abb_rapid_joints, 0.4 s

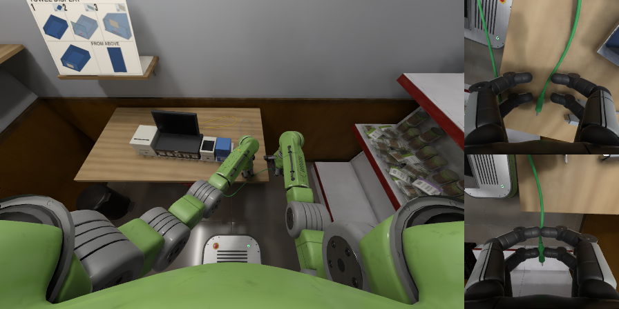R joints 6 -22 79 33 35 -110 27, 482 -239 58, 0 0 -100, 100 5 0, 0, tips 19 -7 131, 18 6 131, -18 9 129, -18 -11 129. L joints -32 21 22 43 32 -104 -95, 505 -70 -2, 0 1 -100, 94 34 0, 25, tips 19 20 129, 18 -21 130, -18 -21 130, -18 22 130. Torso joints 827. Base. Camera 101 -1 809, 54 0 -84, 0 -100 0
T_ROB_R: MoveAbsJ [5.9,-22.1,79.0,33.3,35.4,-109.6,26.6], vmax, fine, tool0;
T_ROB_R: g_MoveTo 0.0;
T_ROB_R: Set_thumb [18.8,-7.1,130.5];
T_ROB_R: Set_index [18.4,5.5,130.6];
T_ROB_R: Set_middle [-18.4,8.8,129.5];
T_ROB_R: Set_ring [-18.4,-10.9,129.4];
T_ROB_L: MoveAbsJ [-32.4,20.7,22.2,43.3,32.4,-104.5,-94.8], vmax, fine, tool0;
T_ROB_L: g_MoveTo 25.5;
T_ROB_L: Set_thumb [18.5,20.3,129.1];
T_ROB_L: Set_index [18.4,-21.2,130.0];
T_ROB_L: Set_middle [-18.4,-21.2,130.1];
T_ROB_L: Set_ring [-18.4,22.2,130.4];
Set_torso [826.6];
Set_base [0.0,0.0,0.0];

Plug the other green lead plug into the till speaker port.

T_ROB_R: MoveAbsJ [5.9,-21.9,78.9,33.1,35.4,-109.6,26.6], vmax, fine, tool0;
T_ROB_R: Set_thumb [18.4,9.4,117.1];
T_ROB_R: Set_index [18.4,-19.6,109.2];
T_ROB_R: Set_middle [-18.4,-15.0,111.6];
T_ROB_R: Set_ring [-18.4,13.5,111.5];
T_ROB_L: MoveAbsJ [-33.0,23.4,19.5,42.2,31.9,-103.2,-110.0], vmax, fine, tool0;
T_ROB_L: g_MoveTo 31.6;
T_ROB_L: Set_thumb [18.5,26.2,134.1];
T_ROB_L: Set_index [18.4,-21.5,130.2];
T_ROB_L: Set_middle [-18.4,-21.5,130.2];
T_ROB_L: Set_ring [-18.4,22.5,130.2];
Set_base [0.1,0.0,0.0];
